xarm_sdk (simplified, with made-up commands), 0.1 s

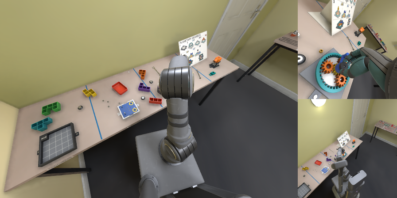R 476 -229 68, 1 2 -100, 34 -94 -2, 19, tips 12 23 105, 21 55 106, 5 54 105. Base. Camera 9 142 587, 55 -13 -82, -23 -97 0
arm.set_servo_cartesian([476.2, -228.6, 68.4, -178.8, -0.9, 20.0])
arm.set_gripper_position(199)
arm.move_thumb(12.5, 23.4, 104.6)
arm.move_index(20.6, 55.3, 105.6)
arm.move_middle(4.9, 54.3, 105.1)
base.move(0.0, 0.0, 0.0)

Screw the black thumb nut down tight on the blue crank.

arm.set_servo_cartesian([477.2, -227.7, 70.2, -180.1, 0.0, -13.5])
arm.set_gripper_position(40)
arm.move_thumb(15.1, 38.1, 100.3)
arm.move_index(18.8, 45.6, 102.7)
arm.move_middle(4.8, 46.4, 102.2)
base.move(0.0, 0.1, 0.0)
